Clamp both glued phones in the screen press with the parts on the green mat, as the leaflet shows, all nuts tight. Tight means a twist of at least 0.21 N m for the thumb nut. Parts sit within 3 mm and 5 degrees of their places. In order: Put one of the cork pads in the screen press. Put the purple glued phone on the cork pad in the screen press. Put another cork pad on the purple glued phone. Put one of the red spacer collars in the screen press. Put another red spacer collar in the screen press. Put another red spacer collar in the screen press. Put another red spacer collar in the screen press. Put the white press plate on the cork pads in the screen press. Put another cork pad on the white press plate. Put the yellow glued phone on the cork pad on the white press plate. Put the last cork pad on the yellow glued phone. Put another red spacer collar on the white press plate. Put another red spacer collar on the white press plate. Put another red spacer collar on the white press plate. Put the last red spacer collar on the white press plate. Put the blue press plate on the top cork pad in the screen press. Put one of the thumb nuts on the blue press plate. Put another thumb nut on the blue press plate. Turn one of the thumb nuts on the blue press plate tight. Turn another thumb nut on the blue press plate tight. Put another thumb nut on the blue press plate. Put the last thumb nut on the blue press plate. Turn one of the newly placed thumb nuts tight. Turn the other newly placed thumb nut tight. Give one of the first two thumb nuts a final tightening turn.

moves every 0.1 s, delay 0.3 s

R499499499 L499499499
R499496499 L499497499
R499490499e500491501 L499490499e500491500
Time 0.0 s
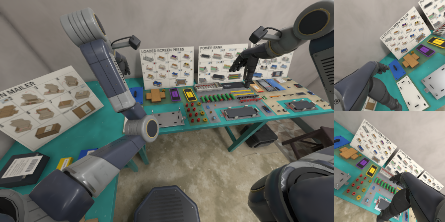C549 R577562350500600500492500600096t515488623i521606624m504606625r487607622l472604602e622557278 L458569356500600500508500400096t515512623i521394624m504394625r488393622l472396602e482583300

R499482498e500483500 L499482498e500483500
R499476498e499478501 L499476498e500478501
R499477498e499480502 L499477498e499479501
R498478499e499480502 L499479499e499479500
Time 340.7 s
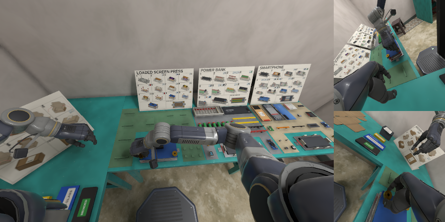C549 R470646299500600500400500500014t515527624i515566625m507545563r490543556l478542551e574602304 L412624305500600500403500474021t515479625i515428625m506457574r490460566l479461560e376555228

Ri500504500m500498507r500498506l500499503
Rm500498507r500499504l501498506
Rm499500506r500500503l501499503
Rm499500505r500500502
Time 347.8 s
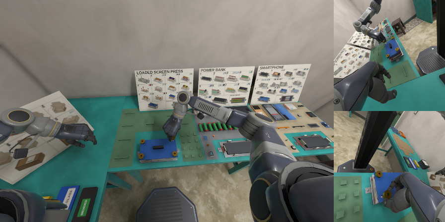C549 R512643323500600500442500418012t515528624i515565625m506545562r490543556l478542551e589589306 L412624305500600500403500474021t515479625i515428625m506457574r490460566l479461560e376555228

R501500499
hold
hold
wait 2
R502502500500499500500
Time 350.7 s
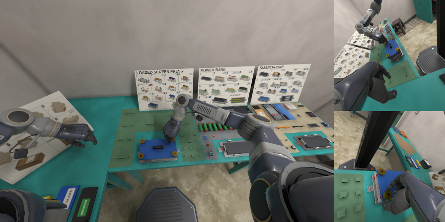C549 R513646324500600500443500418021t515522624i515573626m507543574r490540566l479539559e588590306 L412624305500600500403500475021t515479625i515428625m506457574r490460566l479461560e376563226

L533507496500493501500
L542509495500491500500
L548511495501490500500e500503501
L551512495501490500500e499500509
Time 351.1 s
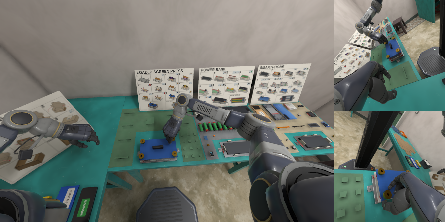C549 R513646324500600500443500418021t515522624i515573626m507543574r490540566l479539559e588590306 L416625305500600500404500471021t515479625i515428625m506457574r490460566l479461560e377568225

L551512494500489500500e498499516
L551512494500489500500e498506520
L551512494501489500500e501515526
L549511494501490499500
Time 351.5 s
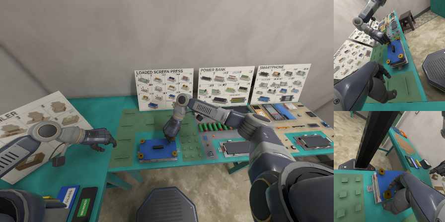C549 R513646324500600500443500418021t515522624i515573626m507543574r490540566l479539559e588590306 L436630303499600500410499457021t515479625i515428625m506457574r490460566l479461560e377570226

L545509495500490499500
L536508496500492500500
L525507497501494500500
L514506498
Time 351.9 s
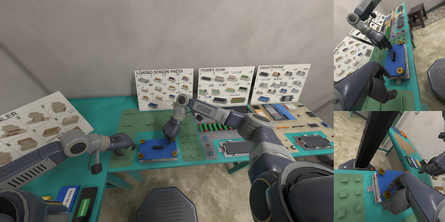C549 R513647324500600500443500418021t515522624i515573626m507543574r490540566l479539559e588590306 L458636301500600500417500444021t515479625i515428625m506457574r490460566l479461560e377576237

L505505498
L501504499500499500500
hold
hold
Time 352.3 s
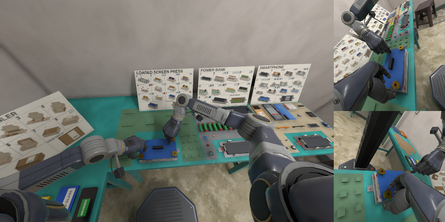C549 R513647324500600500443500418021t515522624i515573626m507543574r490540566l479539559e587590306 L470639299500600500423500436021t515479625i515428625m506457574r490460566l479461560e381587245

hold
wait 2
L501504499
L501509499
L500511499
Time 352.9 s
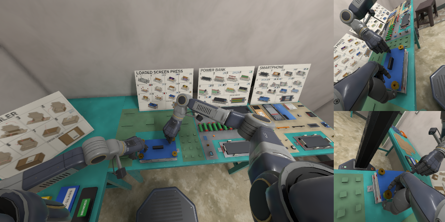C549 R513647324500600500443500418021t515522624i515573626m507543574r490540566l479539559e587590306 L470640300500600500423500436021t515479625i515428625m506457574r490460566l479461560e382588245

L500511498
L500508499
L501505499
L501502499
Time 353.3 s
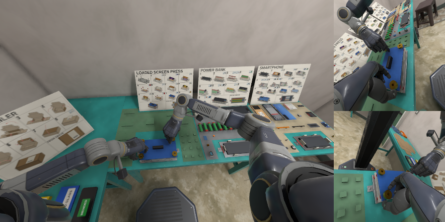C549 R513647324500600500443500418021t515522624i515573626m507543574r490540566l479539559e587590306 L470644299500600500423500436021t515479625i515428625m506457574r490460566l479461560e382589244

hold
hold
hold
hold
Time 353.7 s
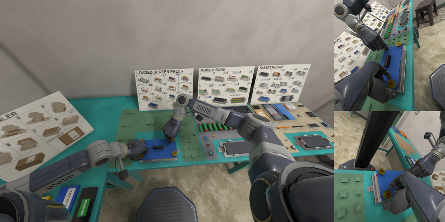C549 R513647324500600500443500418021t515522624i515573626m507543574r490540566l479539559e587590306 L470646299500600500423500436021t515479625i515428625m506457574r490460566l479461560e383591244

R501499509 L497499489
R502498519 L493499480
R503498519 L492499481
R505499516i500495499 L491500484
R509500512i501491499 L489501490i500508500
R512500508i502489499 L487501495i499509500
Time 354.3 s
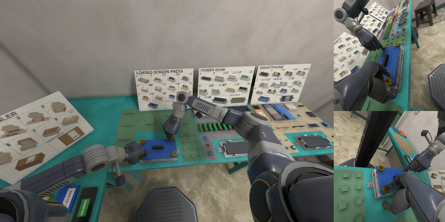C549 R513646329500600500443499418024t515522624i514578626m507544574r490540566l479539559e585589307 L469646294501600500423501436024t515479625i515423626m506457574r490460566l479461560e382589239

R515500501i502489499 L487500502i499508499
R515500494i502491499e511498496 L489500507
R511501488i502497500 L493500512
R507500485i501501500 L498500514i499498500
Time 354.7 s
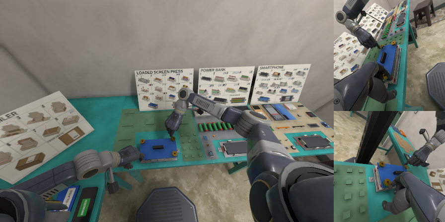C549 R516646334500600500442500418021t515521624i514572625m507544574r490540566l479539559e585588308 L464646291500600500423500436021t515479625i516429626m506457574r490460566l479461560e380584232

R502500485i500503501 L503500514i498495501
R497500485i500506501 L507500514i498491502
R493500487i499508502 L512500510i498488502
R490500491i498511502 L515500504i498485502
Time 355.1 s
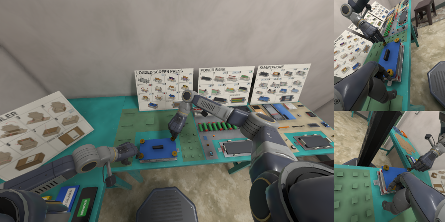C549 R520646330500600500443500418017t515522624i516564624m507544574r490540566l479539559e589588306 L461646296500600500423500436017t515478625i516437624m506457574r490460566l479461560e378580235

R487500497i498512502 L516500497i499486501
R486500503i497512501 L514500490i500492501
R489500510 L507500487i500498500
R493499514 L502500486i501504500
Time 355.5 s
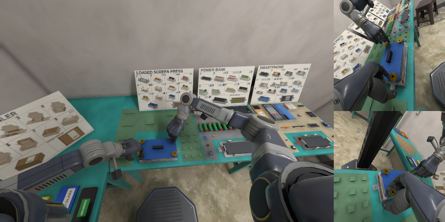C549 R517646325501600499443500418019t515522624i517568625m507544574r490540566l479539559e590590304 L465646300500600500424500435022t515478625i514426625m506457574r490460566l479461560e380584241

R498499515i499498499e492493507 L497500485i501507500
R504500514i500494499 L494500486i501509499
R509500510i501493499 L490500489i501511499
R511500506i502490500 L486500494i500513499
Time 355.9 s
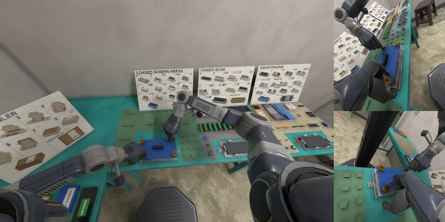C549 R513646329500600500443500418025t515522624i514580626m507544574r490540566l479539559e586590307 L468646294500600500423500436025t515479625i514420626m506457574r490460566l479461560e381588239

R514500501i502488500 L486500501i500510499
R516500495i502488500 L489500508i499505499
R514501488i502492499 L496500511i499499500
R509501483i501498500 L500499512i499495501
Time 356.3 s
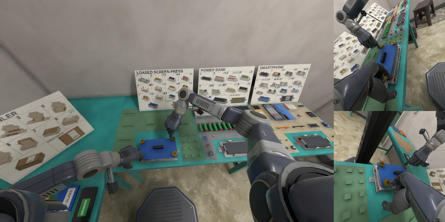C549 R516646334499600500442500419024t515521624i513577625m507544574r490540566l479539559e585588309 L464646291500600500423500436020t515479625i516430625m506457574r490460566l479461560e380583233

R502500482i501502500 L504499513i499492501
R497500485i500505501e505501497 L508500513i499489502
R492501488i499508501 L512500510i498485502
R490500492i498510502 L516500505i498481503
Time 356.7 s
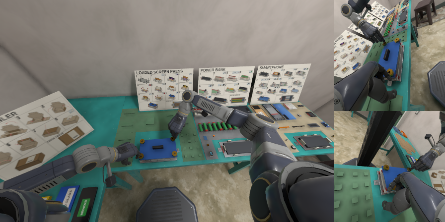C549 R520646330500600500443500418017t515521624i516564624m507544574r490540566l479539559e589589306 L461646296500600500423500436017t515478625i516437624m506457574r490460566l479461560e378579236

R488500497i498512502 L517500497i499482502
R486499503i497512501 L514500491500501500500i500490500
R488499510i498506500 L507500488i500501500
R492499514 L501500486i501507500
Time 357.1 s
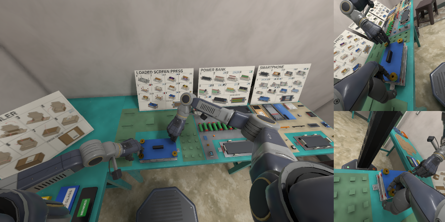C549 R517646325501600499443500418019t515522624i517568625m507544574r490540566l479539559e590590305 L466646299500600500424500436023t515478625i514424626m506457574r490460566l479461560e379583242

R498500515i499497500 L497500485i501508500
R504500514i500494500 L494500486i501508499
R509500510i501493500 L490500489i500511499
R511499506i502490499 L487500494i500512499
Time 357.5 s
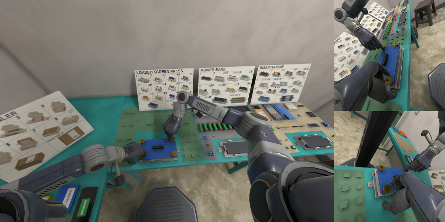C549 R513646329500600500443500418025t515521624i514580626m507544574r490540566l479539559e586589307 L468646294500600500423500436025t515479625i515419626m506457574r490460566l479461560e381586240

R514500501i502488499e507496498 L486501501i499510499
R515500495i502488499 L488501507i499506499
R513501488i502494499 L495500511i499501499
R509501484 L500499513i499498500
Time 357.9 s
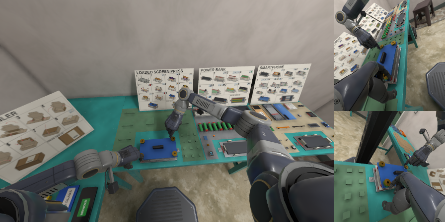C549 R516646334499600500442500419024t515521624i513577625m507544574r490540566l479539559e585589308 L464646291500600500423500436020t515479625i516430625m506457574r490460566l479461560e379582234

R503500482i501502501 L503499514i499494501
R497500483i500505502 L507500514i498490502
R493500488i499507502 L512500510i498486502
R490501492i498510502 L515500504i498483503
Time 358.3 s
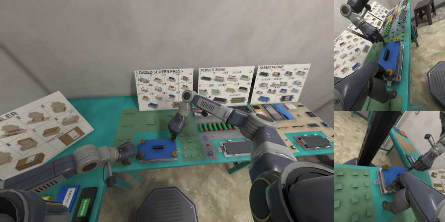C549 R520646330500600500443500418018t515521624i516565624m507544574r490540566l479539559e589589306 L461646296500600500423500436016t515478625i516438623m506457574r490460566l479461560e378578237

R487500497i498512502 L516500497i499483502
R486499503i497512501 L514500490i500490501
R487499510i497508500e488495509 L507500487i500499500
R491500514 L501500486i501505500
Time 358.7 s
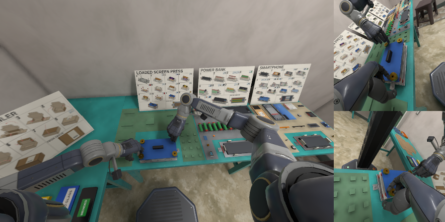C549 R518647325501600499443500418018t515522624i517566625m507544574r490540566l479539559e590590304 L465647300500600500423500436022t515478625i514426626m506457574r490460566l479461560e379582242

R498500515i499497500 L497500486i501507500
R504499514i500495500 L494500486i501509499
R509499510i501493500 L490500489i500512499
R511500506i502491499 L487500494i500513499
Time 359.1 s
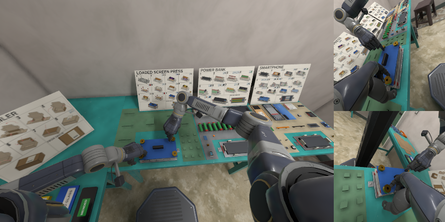C549 R513647329500600500443500418026t515521624i514581626m507544574r490540566l479539559e586589308 L468647294500600500423500436026t515479625i515419626m506457574r490460566l479461560e380586241

R514500501i502489499 L486500501i499510499
R516500495i502488499 L489500507i499506499
R514501487i502492499 L495500511i499500500
R509501483e511501494 L500499513i500496500
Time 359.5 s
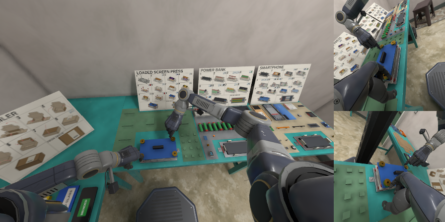C549 R516647334499600500442500419025t515521624i513578626m507544574r490540566l479539559e585589308 L464647291500600500423500436020t515479625i516430625m506457574r490460566l479461560e379581235

R503501483i501502500 L504500513i499492501
R497500484i500505501 L508500513i499489502
R492500487i499507502 L512500510i498485503
R489500491i499510502 L516500505i498482503
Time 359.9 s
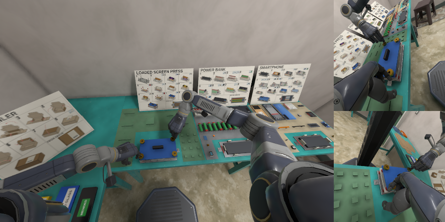C549 R520646330500600500442500418017t515521624i516564624m507544574r490540566l479539559e589589306 L461646296500600500423500436016t515478625i516438624m506457574r490460566l479461560e377577238

R484500493i498512502 L521500500i499483502
R481500494i497512502 L520500498i500491500
R486500496i497507501 L511500499i500502500
Ri499500500 Li501507499
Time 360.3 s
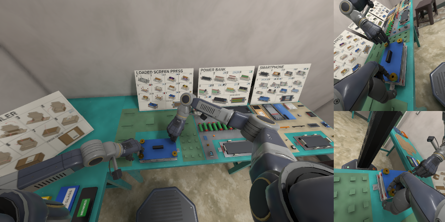C549 R517647325501600499443500418019t515522624i517567625m507544574r490540566l479539559e590590304 L466647300500600500423500436023t515478625i514424626m506457574r490460566l479461560e379581244

Ri500497500
Ri501496499
Li500502500
hold
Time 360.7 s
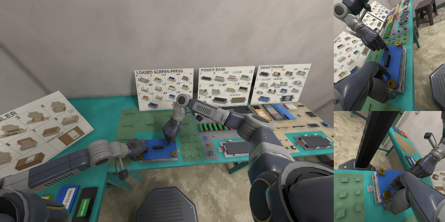C549 R513647324500600500443500418023t515521624i514576626m507544574r490540566l479539559e588591306 L470647300500600500423500436023t515479625i515425626m506457574r490460566l479461560e381586247

hold
hold
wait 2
R502498510 L497499489
R503498520e492492508 L494498480
